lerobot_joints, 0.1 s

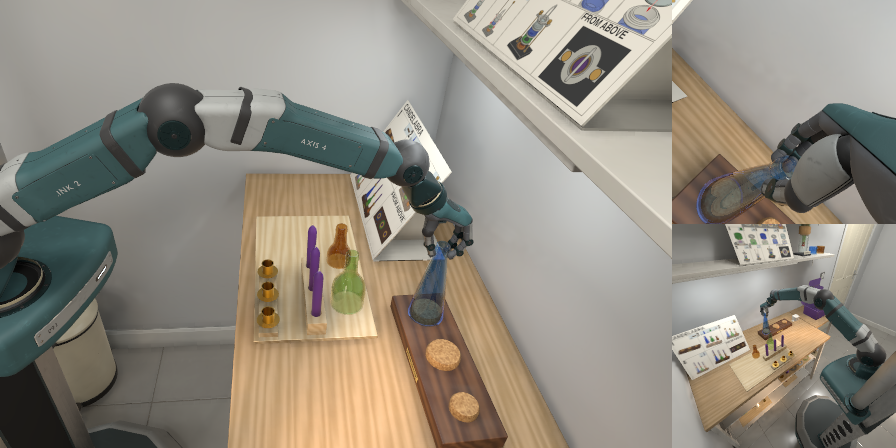R joints -22 54 56 34 0, 755 298 214, 0 0 -100, 93 38 0, 20, tips 15 29 124, 22 63 125, 4 64 125. Torso joints 671. Base. Camera 634 -458 793, -10 80 -59, 98 17 7
{"j1.pos": -22.0, "j2.pos": 53.7, "j3.pos": 55.7, "j4.pos": 33.5, "j5.pos": -0.1, "grip.pos": 20, "thumb_x.pos": 15.4, "thumb_y.pos": 28.6, "thumb_z.pos": 123.8, "index_x.pos": 21.6, "index_y.pos": 63.1, "index_z.pos": 125.0, "middle_x.pos": 4.0, "middle_y.pos": 63.5, "middle_z.pos": 125.0, "t1.pos": 671.4, "forward.pos": 0.0, "left.pos": 0.0, "turn_left.pos": 0.0}

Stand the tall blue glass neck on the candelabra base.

{"j1.pos": -22.0, "j2.pos": 53.9, "j3.pos": 55.6, "j4.pos": 33.6, "j5.pos": -0.1, "grip.pos": 19, "thumb_x.pos": 15.4, "thumb_y.pos": 27.5, "thumb_z.pos": 123.8, "index_x.pos": 21.6, "index_y.pos": 64.1, "index_z.pos": 125.0, "middle_x.pos": 3.9, "middle_y.pos": 64.5, "middle_z.pos": 124.9, "t1.pos": 671.3, "forward.pos": 0.1, "left.pos": 0.0, "turn_left.pos": 0.0}
